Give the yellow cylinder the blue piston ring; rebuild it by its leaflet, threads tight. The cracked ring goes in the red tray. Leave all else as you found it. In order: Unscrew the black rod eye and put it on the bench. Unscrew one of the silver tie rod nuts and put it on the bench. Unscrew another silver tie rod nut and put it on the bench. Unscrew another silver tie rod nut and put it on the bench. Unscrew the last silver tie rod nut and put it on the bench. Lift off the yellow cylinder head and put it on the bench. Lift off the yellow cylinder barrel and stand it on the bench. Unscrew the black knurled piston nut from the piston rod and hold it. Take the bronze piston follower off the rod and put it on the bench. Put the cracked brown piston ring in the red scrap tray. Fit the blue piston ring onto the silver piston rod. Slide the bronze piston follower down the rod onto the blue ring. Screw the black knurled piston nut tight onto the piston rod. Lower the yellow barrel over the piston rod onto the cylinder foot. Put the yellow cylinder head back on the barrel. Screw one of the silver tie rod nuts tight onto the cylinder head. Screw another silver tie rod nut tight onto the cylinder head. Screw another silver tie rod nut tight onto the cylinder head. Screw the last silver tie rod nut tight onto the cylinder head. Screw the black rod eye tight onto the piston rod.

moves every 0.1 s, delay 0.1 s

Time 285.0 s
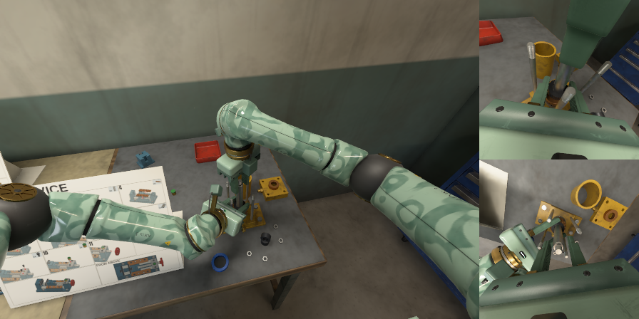C544 R502611338502600501559498581032e565572311 L502635339548549573584500445036e420563286 E487544

R500500499500446501475
R500500500500467500500
R500500500500490500500
hold
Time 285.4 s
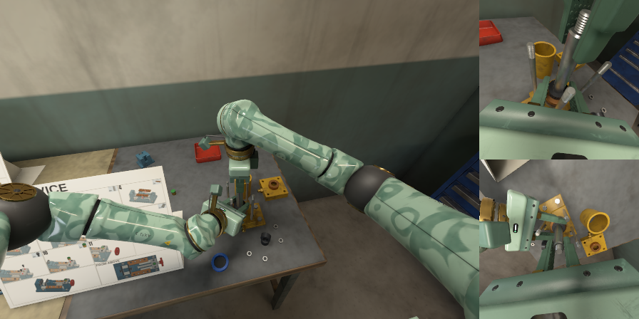C544 R501611339501600501500499600019e563578308 L502634339548549573584500445036e419563286 E487544

R500500500500504500500
R500500500500525500500
R500500500501547499500e504490505
R501499500501556499500
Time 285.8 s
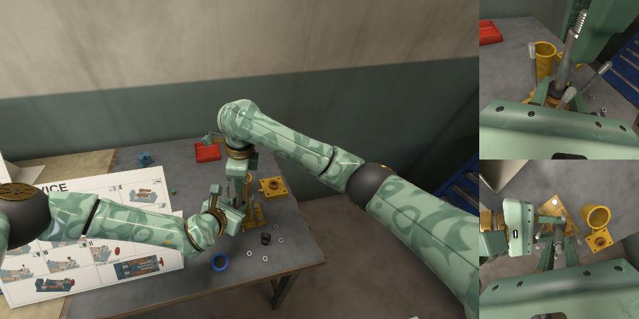C544 R501611339501600501526499597019e564576309 L502634339548549573583500445036e420563286 E487544

R501499500501558499500
R501499500501559498500e503487506
R501499500501559498500
R500499501501559499500
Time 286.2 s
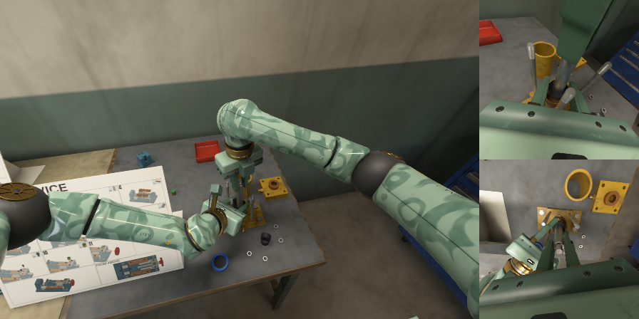C544 R501611338501600500591499540019e566571312 L502634339548549573583500445036e420563286 E487544

R501499501501558498500 L500499499
R501499501501559498500
R501499501501559498500e502488503
R501499501501558498500
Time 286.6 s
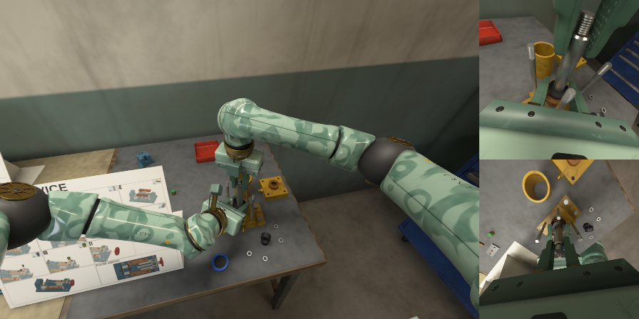C544 R501611338500600498589499454019e568565314 L502634339548549573583500445036e420563286 E487544

R501499500501559498500
R501499500501559498500 L499499498
R501499501500559499500
R501498501500558499500
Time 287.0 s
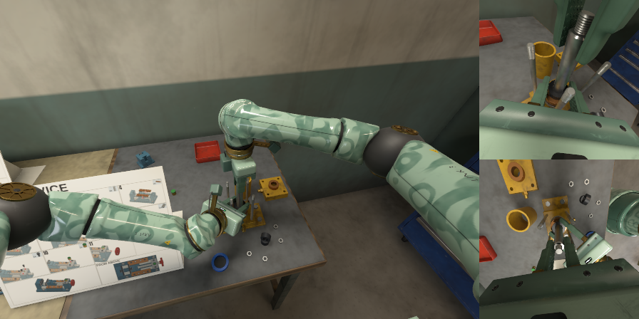C544 R501612338499600498508498400019e569558315 L502634339548549573583500445036e420563286 E487544

R502499501501558498500e501489503 L500499499
R501498500501558498500
R501498500501559499500
R501498501501558499500
